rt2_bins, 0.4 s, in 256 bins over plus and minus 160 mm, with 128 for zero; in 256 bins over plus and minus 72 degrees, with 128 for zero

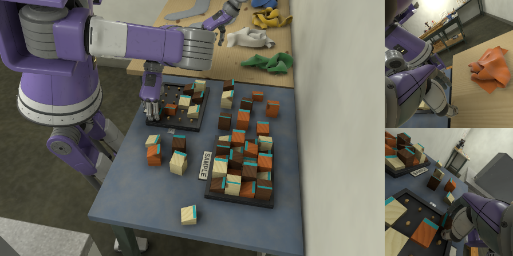R 212 -37 39, 0 1 -100, -25 -97 -1, 33, tips 15 23 124, 24 71 125, 7 71 125, -10 43 56. L 423 258 118, -1 1 -100, 99 15 -1, 51, tips 15 -13 124, 23 -80 125, 6 -80 125, -10 -41 66. Base. Camera 298 -804 730, 3 70 -71, 100 -5 -1

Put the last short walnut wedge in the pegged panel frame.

0 128 128 127 128 128 128 167 126 109 133 129 138 130 129 137 131 128 128 128 128 128 128 128 128 128 119 128 128 128 128 128 128 128 128 128 128 128 128 128 128 128
